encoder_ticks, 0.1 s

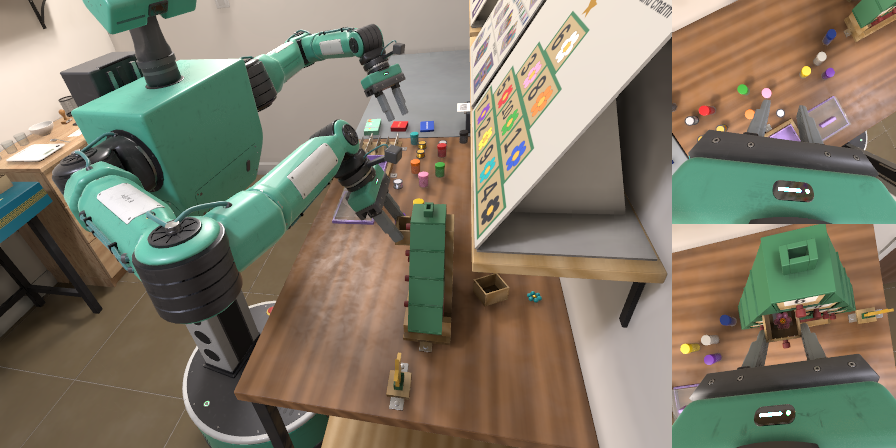R joints 95 25 -95 118 -118 82 -95, 552 -14 190, 50 8 -86, 18 -98 1, 47. L joints 107 103 -95 136 93 -70 5, 415 413 238, 45 -24 -86, -48 -88 0, 40. Torso joints 609. Base. Camera 781 -629 697, -41 69 -59, 90 41 -14
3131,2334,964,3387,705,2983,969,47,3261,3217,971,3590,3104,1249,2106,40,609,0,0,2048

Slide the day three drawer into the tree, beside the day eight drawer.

3131,2330,963,3377,703,2982,964,37,3261,3217,971,3590,3104,1249,2106,40,609,0,0,2048
